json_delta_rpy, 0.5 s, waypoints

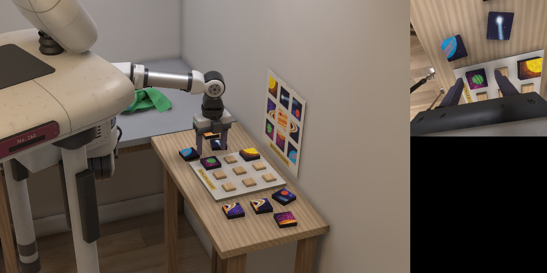R 745 106 61, -1 0 -100, 94 -34 -1, 69. Camera -448 -1127 1126, 59 62 -51, 73 -68 2

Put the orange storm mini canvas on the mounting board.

{"arm": {"position": {"x": 124.9, "y": 136.2, "z": -13.1}, "rotation": {"roll": 0.5, "pitch": 0.0, "yaw": -3.4}}}
